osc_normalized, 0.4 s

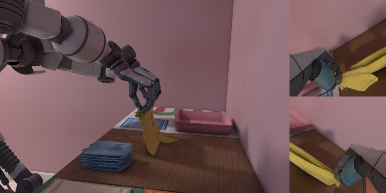R 756 -26 190, 7 1 -100, 99 13 7, 0, tips 22 54 151, 30 66 153, 6 68 154. L 721 243 189, 7 1 -100, -99 -13 -7, 0, tips 23 -51 151, 30 -71 154, 6 -70 153. Base. Camera 1053 -1128 401, -25 96 -14, 97 26 3

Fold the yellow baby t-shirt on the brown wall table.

[0.070, -0.033, 0.191, 0.007, -0.083, 0.083, 1.00, 0.000, 0.000, 0.000, 0.000, 0.000, 0.000, 0.000, 0.000, 0.000, -0.019, -0.044, 0.193, 0.012, -0.073, 0.084, 0.99, 0.000, 0.000, 0.000, 0.000, 0.000, 0.000, 0.000, 0.000, 0.000, 0.000, 0.000, 0.000]
